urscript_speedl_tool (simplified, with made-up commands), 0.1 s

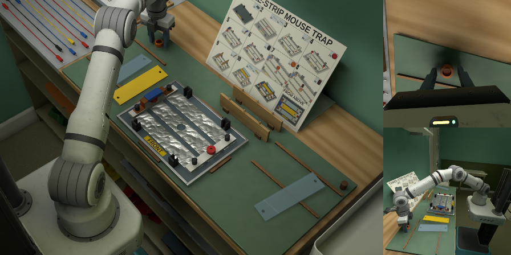R -125 1146 1323, 0 100 0, 88 0 -48, 49. Base. Camera 1181, -1 78 63, 100 1 0

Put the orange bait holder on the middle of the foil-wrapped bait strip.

speedl(in_tool([0.000, 0.000, 0.000, 0.00, 0.00, 0.00]), a=5)
rq_move(141)
set_base([0.000, 0.000, 0.00])
